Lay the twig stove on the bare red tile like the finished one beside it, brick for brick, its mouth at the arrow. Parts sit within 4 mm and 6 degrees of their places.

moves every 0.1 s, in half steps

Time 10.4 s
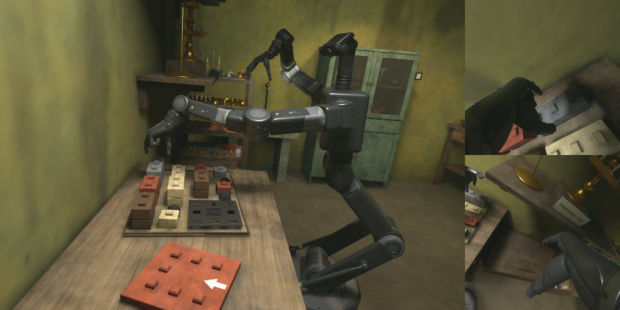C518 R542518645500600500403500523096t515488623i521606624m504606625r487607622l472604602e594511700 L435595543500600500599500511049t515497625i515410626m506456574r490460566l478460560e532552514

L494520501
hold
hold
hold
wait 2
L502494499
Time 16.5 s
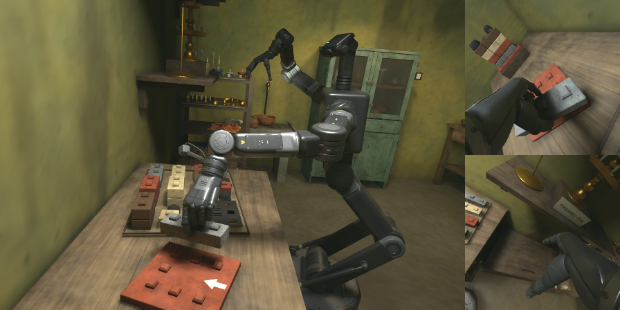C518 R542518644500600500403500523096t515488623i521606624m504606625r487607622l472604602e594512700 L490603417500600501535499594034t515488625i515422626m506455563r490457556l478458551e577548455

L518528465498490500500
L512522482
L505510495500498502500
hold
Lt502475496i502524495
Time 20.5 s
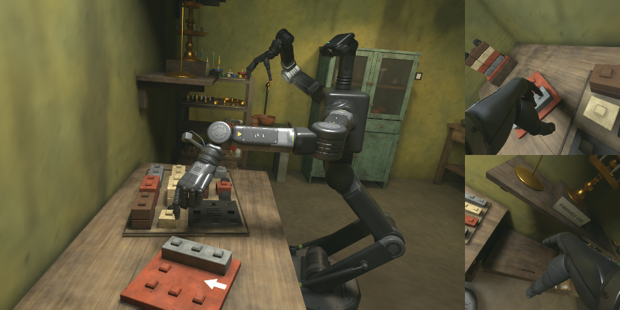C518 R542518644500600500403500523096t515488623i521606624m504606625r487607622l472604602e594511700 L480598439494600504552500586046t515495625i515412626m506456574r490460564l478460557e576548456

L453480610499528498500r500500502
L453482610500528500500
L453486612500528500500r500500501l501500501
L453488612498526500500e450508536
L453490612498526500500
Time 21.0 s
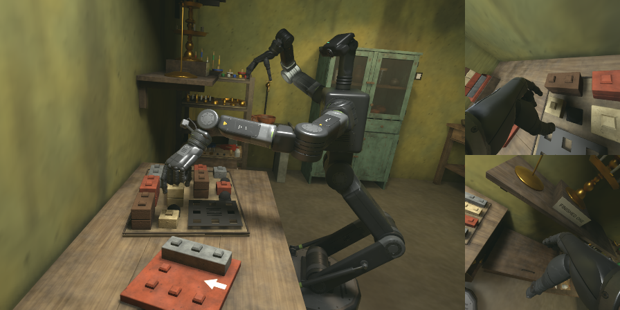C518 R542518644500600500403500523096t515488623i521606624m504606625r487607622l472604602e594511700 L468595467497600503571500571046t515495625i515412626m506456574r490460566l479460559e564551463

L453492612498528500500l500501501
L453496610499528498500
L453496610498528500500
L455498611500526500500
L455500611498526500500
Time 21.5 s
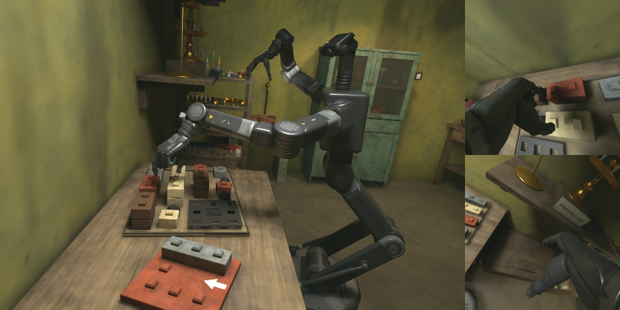C518 R542518644500600500403500523096t515488623i521606624m504606625r487607622l472604602e594511700 L456594494499600503585500552046t515495625i515412626m506456574r490460566l478461560e551554476

L455502613498528500500e449502568
L455504613498528501500e452500571
L455508611498526501500e455500576
L456512609498526500500
R504498501 L456518607498526500500
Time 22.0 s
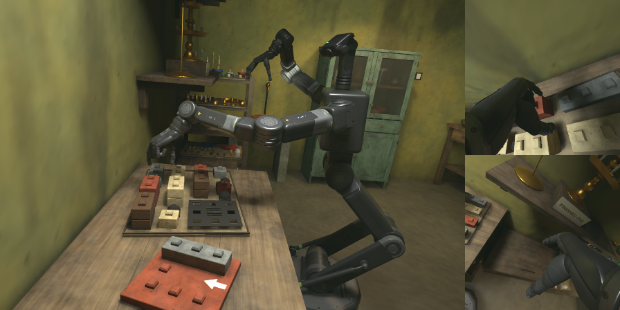C518 R542518644500600500403500523096t515488623i521606624m504606625r487607622l472604602e594511700 L444597522500600501595500530046t515495625i515412626m506456574r490460566l478461560e539554495

L458522601500526502500
L465528586500522502500
L473530570500516502500
L484528543500510502500
L493526523500506502500
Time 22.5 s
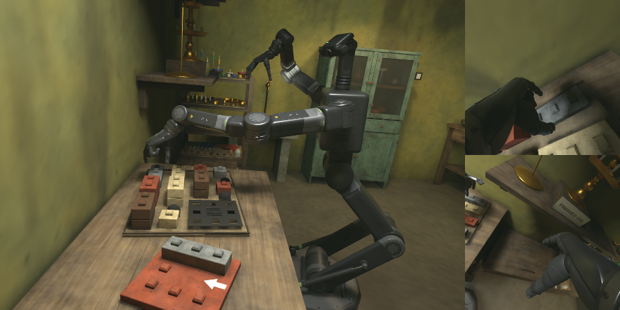C518 R542518645500600500403500523096t515488623i521606624m504606625r487607622l472604602e594511700 L435604543500600500599500514046t515495625i515412626m506456574r490460566l478461560e533556515

L498516508
hold
L500498498500500500500
hold
hold
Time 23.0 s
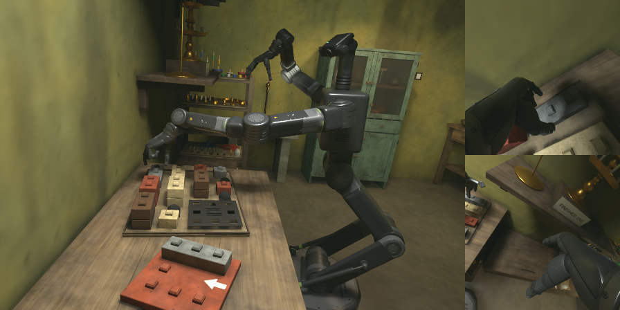C518 R542518644500600500403500523096t515488623i521606624m504606625r487607622l472604602e594511700 L434606543500600500599500512046t515495625i515412626m506456574r490460566l478461560e532556518

hold
hold
hold
L505498497
hold
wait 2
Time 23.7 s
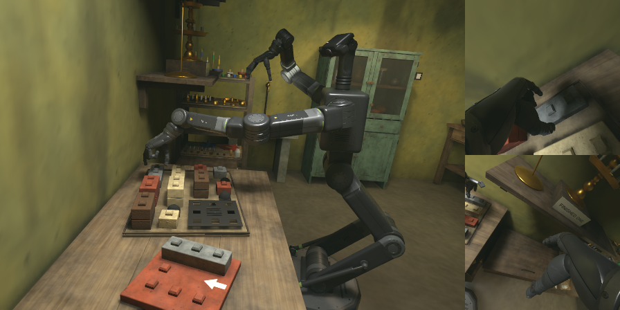C518 R542518644500600500403500523096t515488623i521606624m504606625r487607622l472604602e594511700 L434606543500600500599500512046t515495625i515412626m506456574r490460566l478461560e533557517

L501516494500498500500
L500534492
L502544492
L502540499
L504534501
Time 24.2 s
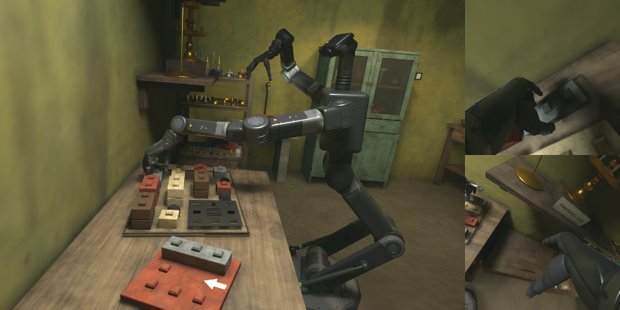C518 R542518644500600500403500523096t515488623i521606624m504606625r487607622l472604602e594511700 L434614542500600500599500513046t515495625i515412626m506456574r490460566l478461560e533560519

L502524500
L502512499
L502506500
hold
hold
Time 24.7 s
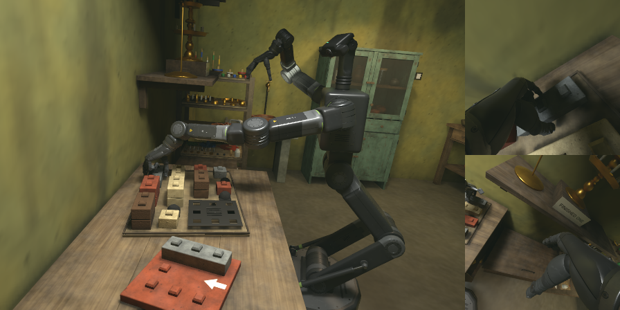C518 R542518644500600500403500523096t515488623i521606624m504606625r487607622l472604602e594511700 L434619542500600500599500513046t515495625i515412626m506456574r490460566l478461560e533561520

hold
Lt500496500i500504500
L504498499t500491500i500510500
L502500499t500490500i500510500
Lt501498500i501502500
Lt502482497i502517497m500500498r500500498l501499498
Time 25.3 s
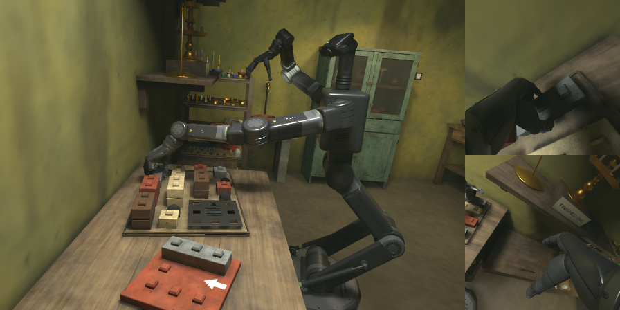C518 R542518644500600500403500523096t515488623i521606624m504606625r487607622l472604602e594511700 L434619542500600500599500513036t515489625i515419626m506456574r490460566l478461560e533562521

Lt503464491i504534490m500500497r500500497
L504496501t504454485i505544484m500500497r500500497l501500497
L504490501t504456486i505542485m500500497r500500497l500500497
L502482500m500500497r500500497
L502470500t503462489i504538488m500500497r500500497l501500498
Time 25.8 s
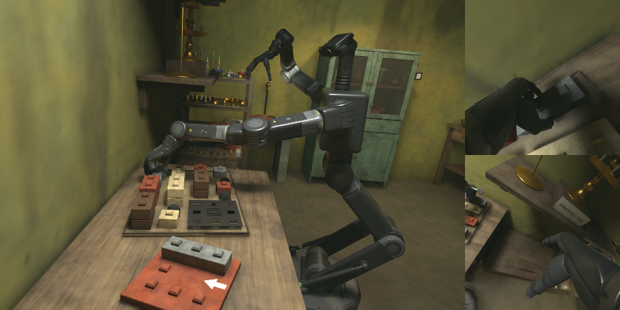C518 R542518644500600500403500523096t515488623i521606624m504606625r487607622l472604602e594511700 L434618542500600500599500513032t515486625i516421625m506456569r490460561l479460555e533562520

L502448500t502468492i503532492m500500497r500500497l501499498
L502430500t502476495i500524495m500500497l500499498
L502408499t505481497i496519496m500500497r500499497l500500498e493458486
L504402501t504485498i499516498m500500497l500500498e493454488
L502410500t502487498i500514498m500499498l500499498e493458494
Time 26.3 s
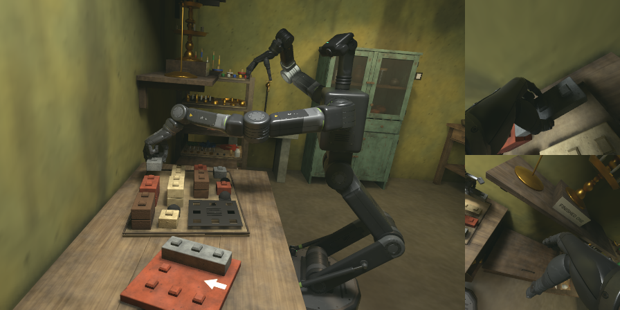C518 R542518644500600500403500523096t515488623i521606624m504606625r487607622l472604602e594511700 L434600542500600500599500513034t516487625i515420625m506456564r490459557l479460552e532554515

L504426501m500499498r500499499e494468501
L504446501t501480497i502520497m500499499e497476503
L504460501t501472495i503528494r499498499l500499500e497482503
Lt501469493i503530492
L502488500t501470493i503530493
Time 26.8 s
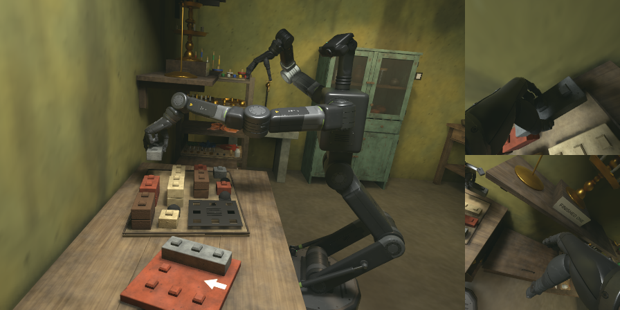C518 R542518644500600500403500523096t515488623i521606624m504606625r487607622l472604602e594511700 L434591542500600500599500513034t516486624i514421625m506455562r490457556l478458551e532549515

Li503528493
Lt501472494i504527494
Lt501474495i504526495
Lt500477496i503523496 B499503500
Lt500478496i503521496 B497512500
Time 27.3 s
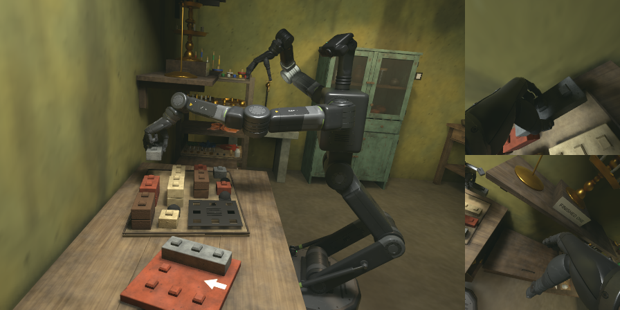C518 R542518644500600500403500523096t515488623i521606624m504606625r487607622l472604602e594511699 L434591542500600500599500513034t515486625i514421625m506455562r490457556l478458551e532549515

L505494497t500480496 B495526500
Lt500480497i502520497 B492539500
Lt501478497i502522496 B490548500
Lt501475495i502526494 B489554500
Lt501473495 B488557500
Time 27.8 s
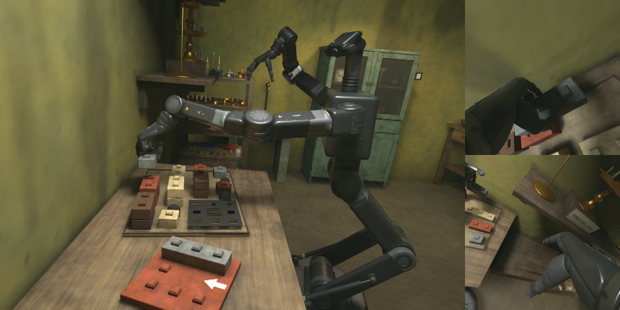C518 R541518619500600500403500523096t515488623i521606624m504606625r487607622l472604602e593511678 L433591516500600500599500513034t515487625i515421625m506455562r490457556l478458551e531549493

L503492507500500500500i502527494 B488556500
B490550500
Lt502474495i503526495 B492542500
B493531500
Lt501475495i503524495 B496518500
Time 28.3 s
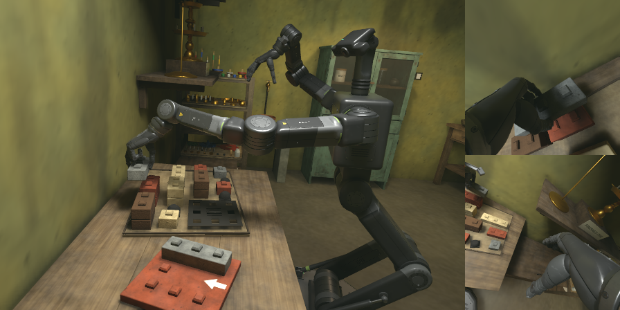C518 R540518595500600500403500523096t515488623i521606624m504606625r487607622l472604602e593511653 L433592492500600500599500514034t515487625i515421626m506455562r490457556l478458551e530549468

L506488510t502476495
hold
Li503523495
Lt501477496
hold
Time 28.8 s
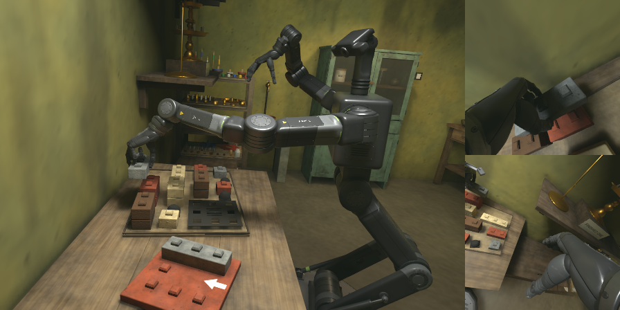C518 R541518596500600500403500523096t515488623i521606624m504606625r487607622l472604602e593511651 L433591494500600500599500513034t515487624i515421625m506455562r490457556l478458551e530549466

hold
hold
hold
hold
Lt501475495i502523495
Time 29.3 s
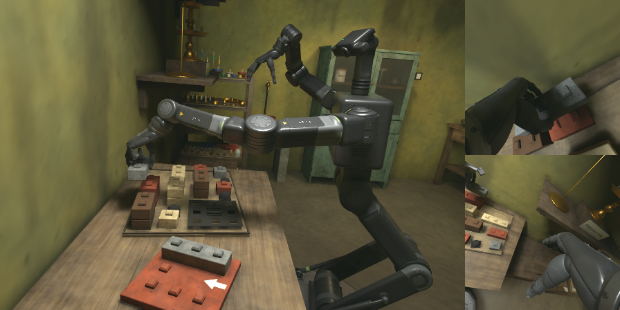C518 R541518595500600500403500523096t515488623i521606624m504606625r487607622l472604602e593511651 L433591493500600500599500513034t515487624i515421625m506455562r490457556l478458551e530549466

hold
L504488499
L505478495
L510468486500496500500t502476496
L520466466500490500500
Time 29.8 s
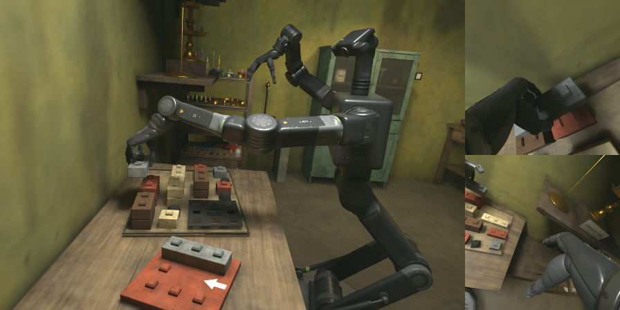C518 R541518595500600500403500523096t515488623i521606624m504606625r487607622l472604602e593511651 L434588491500600500599500515034t515487624i514421625m506455562r490457556l478458551e531548465

L530472441500482500500
L540482417500476500500
L547490404500472500500
L551498397500468500500
L551502397500468500500
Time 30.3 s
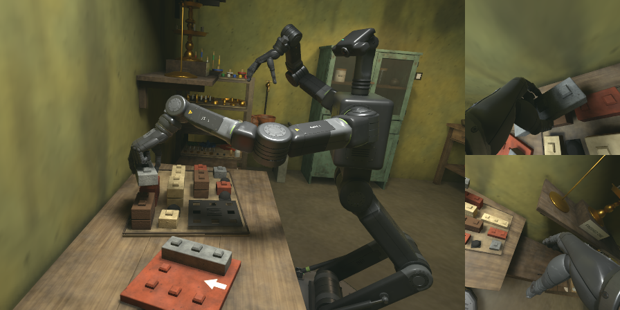C518 R541518595500600500403500523096t515488623i521606624m504606625r487607622l472604602e593511651 L444586469500600500593500538034t515487625i514421625m506455562r490457556l478458551e537550446

L551506397500470500500e540504427
L551508397500470500500t500477496i503522496e541500432
L551510397500468500500e544500436
L551512397500468498500
L551512397500468498500t502476495i503523495
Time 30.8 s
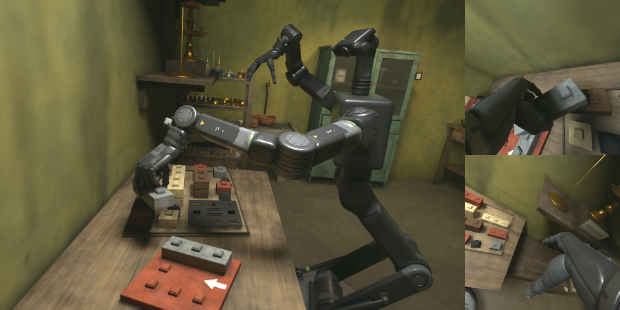C518 R541518595500600500403500523096t515488623i521606624m504606625r487607622l472604602e593511651 L456590442500600500579500561034t513487624i515421626m506455562r490457556l478458551e548552428

L551514399500470500500
L551516399500470500500
L551516399500470500500t503473495i502526494
L551516399500470500500
L551520399498468500500
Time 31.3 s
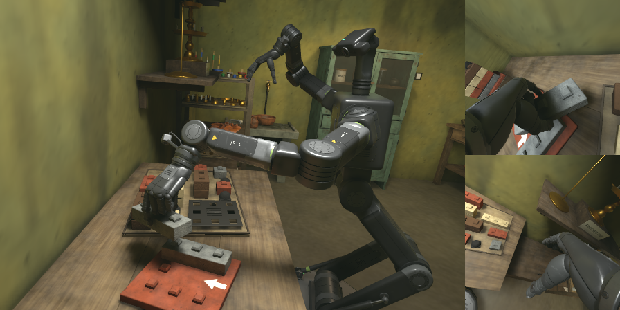C518 R541518595500600500403500523096t515488623i521606624m504606625r487607622l472604602e593511651 L469596416500600500560500580034t514487624i516421626m506455562r490457556l478458551e560552416

L551522399498468500500t503474495
L548524400500470500500i502525494
L547524404500472500500
L543524414500474500500t503475496i502524495
L538522427498478500500
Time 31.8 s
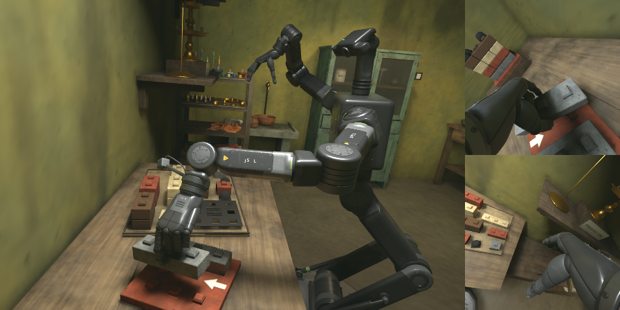C518 R541518595500600500403500523096t515488623i521606624m504606625r487607622l472604602e593511651 L480605392500600500538500592034t515487624i516421626m506455562r490457556l478458551e569552410

L530520443498482500500e512494493
L521516464500488500500t502476495i502523495
L513510480500492500500
Lt502475495
Lt502473495i502526495
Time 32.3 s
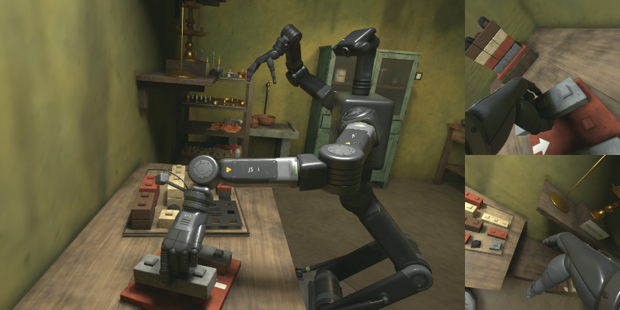C518 R541518595500600500403500523096t515488623i521606624m504606625r487607622l472604602e593511651 L483609385501600500531500595034t515487624i516421625m506455562r490457556l478458551e570551409

hold
Li502525494
Lt502475495
Li502524495
hold
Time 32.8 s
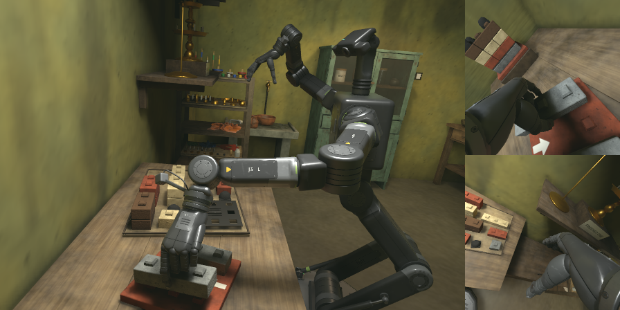C518 R541518595500600500403500523096t515488623i521606624m504606625r487607622l472604602e593511651 L483609385501600500531500595034t515487624i515421625m506455562r490457556l478458551e570551409

Lt502476496i502523496
hold
Lt502477496i503522496
L501492502t501477496
hold
L503492503500500502500t501476496i502524495
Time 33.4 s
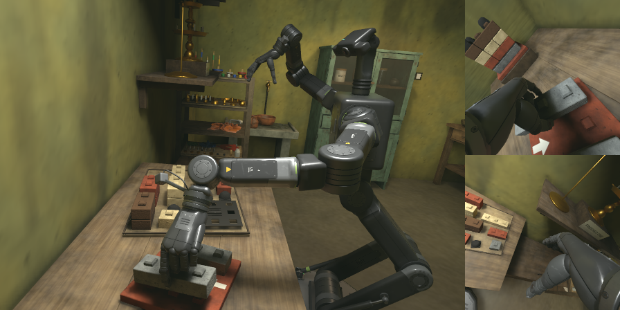C518 R541518595500600500403500523096t515488623i521606624m504606625r487607622l472604602e593511651 L483609385501600500531500595034t515487624i516421626m506455562r490457556l478458551e570551409

L504498501502502509500
L506504499506504518500
L507510497508506520500
L506510499506504518500
L504512501
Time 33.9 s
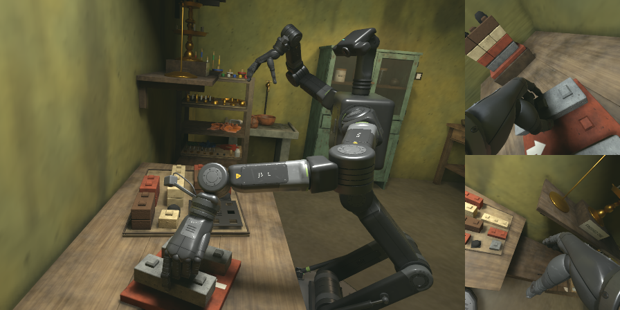C518 R541518595500600500403500523096t515488623i521606624m504606625r487607622l472604602e593511651 L483612385489599504534500594034t514487625i515421626m506455562r490457556l478458551e576550406

L503514503501500504500
L501512502
L501508502
L501504502
L501502502
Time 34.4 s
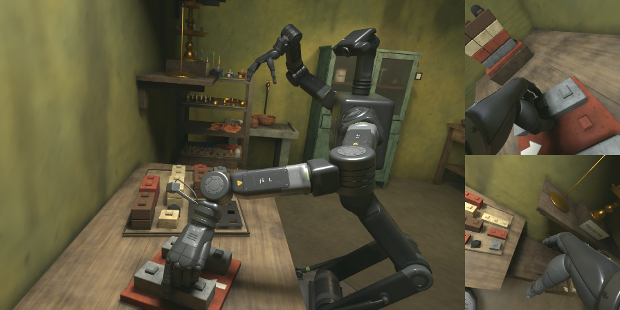C518 R541518595500600500403500523096t515488623i521606624m504606625r487607622l472604602e593511651 L483616385487599505533500594034t515487625i515421626m506455562r490457556l478458551e576551406

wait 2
L501498502t501485498i501514498
Lt500498500i500503500
L503496503t500501500i500499500
L503494503t500502500i500499500
L501484502500502500500t500502500i500499500
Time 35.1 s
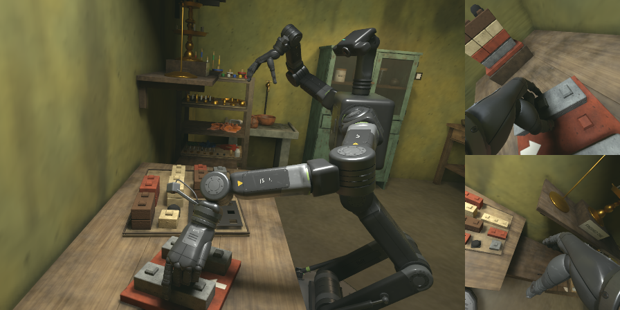C518 R541518595500600500403500523096t515488623i521606624m504606625r487607622l472604602e593511651 L483616385487599505534500594038t515489625i515418626m506455562r490457556l478458551e576551406

L501472504t500503500i500499500
L500454518500508500500t500506500i500494500m500501503r500501502l500501502
L496440536500514500500t500506500i501492500m500502507r501503504l500501503
L492436560499524498500t500504500m500502507r500502506l501502505
L489440580499532498500t500501500i500499500m500501507r500501503l500500503
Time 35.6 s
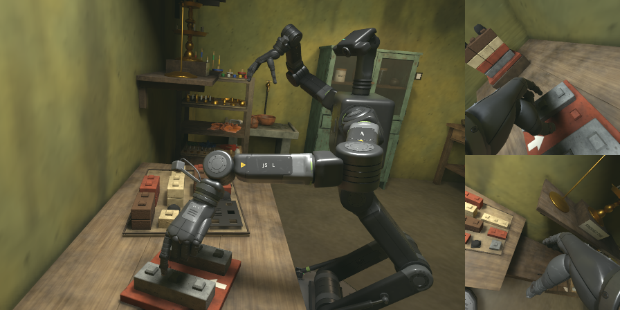C518 R541518595500600500403500523096t515488623i521606624m504606625r487607622l472604602e593511651 L482604394488599506545500589047t515495625i515410626m506457570r490460561l478460555e578548405

L489450592499538498500i500502500m500500505r500500502l501502503
L490458594500540498500r500500502l501501503
L490466596500540498500l501501503
L492472597498538500500r500500502
L493476597498538500500m500500501r500500502
